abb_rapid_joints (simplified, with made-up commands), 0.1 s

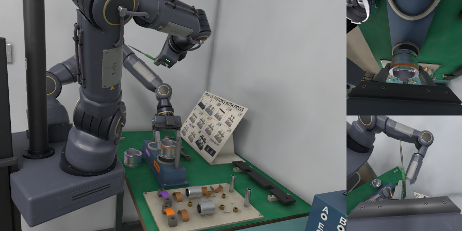R joints -36 -23 -31 116 29 67 41, 313 -139 439, 22 85 -47, 60 26 76, 7. L joints -12 60 28 91 -15 39 108, 395 -151 111, -22 -48 -85, 91 -42 0, 72. Torso joints 551. Base. Camera -284 -789 484, 71 66 -25, 70 -71 10
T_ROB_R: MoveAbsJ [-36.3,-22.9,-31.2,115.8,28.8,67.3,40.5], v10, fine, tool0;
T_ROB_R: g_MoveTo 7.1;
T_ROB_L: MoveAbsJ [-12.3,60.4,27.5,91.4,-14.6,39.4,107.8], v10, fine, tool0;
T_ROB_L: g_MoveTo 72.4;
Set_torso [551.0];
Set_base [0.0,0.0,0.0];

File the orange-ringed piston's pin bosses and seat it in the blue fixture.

T_ROB_R: MoveAbsJ [-31.4,-22.7,-32.2,116.1,30.7,70.7,51.5], v200, fine, tool0;
T_ROB_R: g_MoveTo 0.0;
T_ROB_L: MoveAbsJ [-12.3,60.3,27.6,91.4,-14.6,39.4,107.8], v10, fine, tool0;
T_ROB_L: g_MoveTo 62.6;
